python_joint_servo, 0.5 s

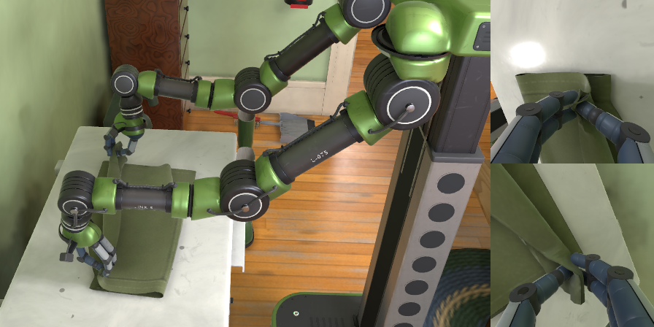R joints -2 39 62 14 -108 27, 739 -185 912, 47 -6 -88, 80 -41 45, 0, tips 0 -5 146, 12 7 147, -12 8 148. L joints 3 43 52 9 -82 160, 681 250 902, -42 5 -91, 86 -29 -42, 0, tips 0 14 143, 12 -1 146, -12 0 145. Torso joints 647. Base. Camera 395 1163 1929, -2 -79 -61, -100 0 4
right.servo_j([-0.031, 0.674, 1.077, 0.238, -1.891, 0.472])
right.gripper.move(0.000)
right.move_thumb(0.000, -0.005, 0.146)
right.move_index(0.012, 0.007, 0.147)
right.move_middle(-0.012, 0.008, 0.148)
left.servo_j([0.060, 0.757, 0.909, 0.161, -1.434, 2.800])
left.gripper.move(0.000)
left.move_thumb(0.000, 0.014, 0.143)
left.move_index(0.012, -0.001, 0.146)
left.move_middle(-0.012, 0.000, 0.145)
torso.move(0.647)
base.move(0.000, 0.000, 0.000)

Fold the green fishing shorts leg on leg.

right.servo_j([-0.059, 0.478, 1.494, 0.179, -1.916, 0.469])
right.move_thumb(0.000, 0.020, 0.131)
right.move_index(0.012, -0.014, 0.137)
right.move_middle(-0.012, -0.015, 0.136)
left.servo_j([0.070, 0.639, 1.184, 0.174, -1.511, 2.806])
left.move_thumb(0.000, -0.005, 0.134)
left.move_index(0.012, 0.015, 0.137)
left.move_middle(-0.012, 0.014, 0.137)
